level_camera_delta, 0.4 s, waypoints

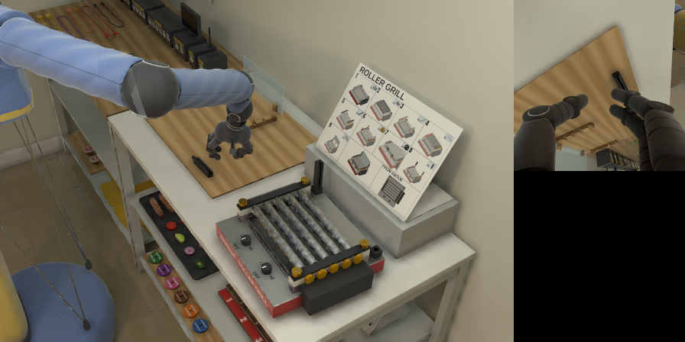R -95 1170 1531, -18 91 39, -98 -19 0, 37, tips 0 -30 177, 15 29 178, -15 29 178. Base. Camera 2160, 0 63 78, 100 0 0

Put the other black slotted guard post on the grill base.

R451525511490442476499t500501500i500500500m500500500 B500500500
